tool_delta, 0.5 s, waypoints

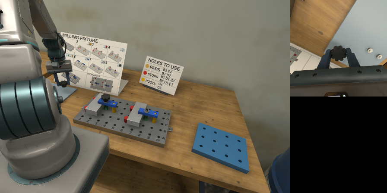R -394 476 736, -1 100 1, -92 0 -39, 40. Base. Camera 552, 5 58 81, 100 -9 0

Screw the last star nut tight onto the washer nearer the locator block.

R603399451501501432486 B500500500
